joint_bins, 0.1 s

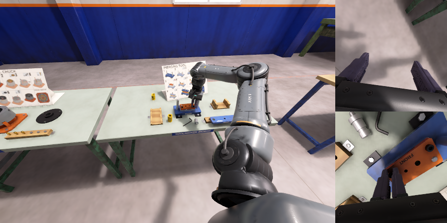R joints 39 113 -63 78 -72 22 158, 182 -773 953, -1 0 -100, 100 -8 -1, 11. L joints 40 29 -52 91 -72 -40 -77, 502 96 744, 23 -25 -94, -36 -92 16, 94. Torso joints 367. Base. Head -73 43. Camera 184 -79 1506, 21 -70 -68, -96 -29 0

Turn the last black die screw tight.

128 128 127 128 128 129 128 69 128 128 128 128 128 128 128 255 128 128 128 128 128 128
